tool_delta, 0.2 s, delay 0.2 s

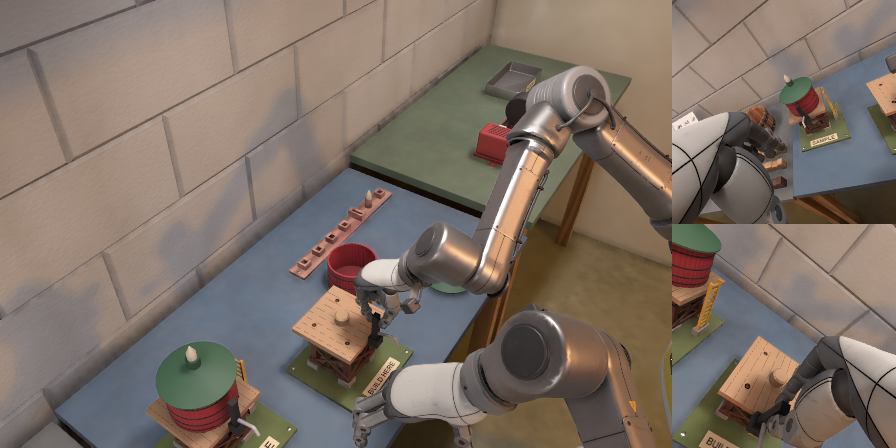R 66 781 670, 2 100 0, -79 2 61, 2, tips 16 37 134, 18 62 136, 7 48 68, -11 47 60. L 93 639 369, 0 100 0, 97 0 -24, 104, tips 9 10 133, 25 -112 135, 6 -113 135, -11 -113 131. Base. Camera 969, 0 64 77, 100 1 0

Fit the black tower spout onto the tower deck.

R500499497500500500508t499493500i499508500m500500501r500499502 L500500500 B500500500
